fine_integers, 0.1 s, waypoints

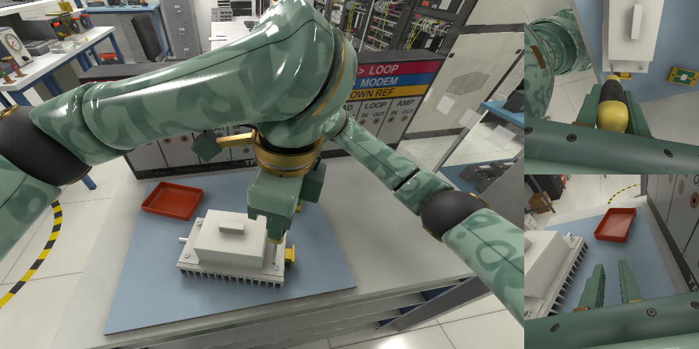R 569 -54 128, -8 88 -46, 100 10 0, 20. L 333 -56 226, 0 0 -100, 90 -44 0, 29. Base. Head -7 44. Camera 161 -10 492, 71 -9 -70, -12 -99 0
56867,-5357,12849,-14648,-16163,-8909,1966,33308,-5603,22575,26619,16679,41,2875,0,0,0,-1237,7702

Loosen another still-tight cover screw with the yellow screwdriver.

56888,-5285,12919,-14648,-16162,-8903,1966,33336,-5610,22555,26680,16594,20,0,-38,25,7,-1314,7717
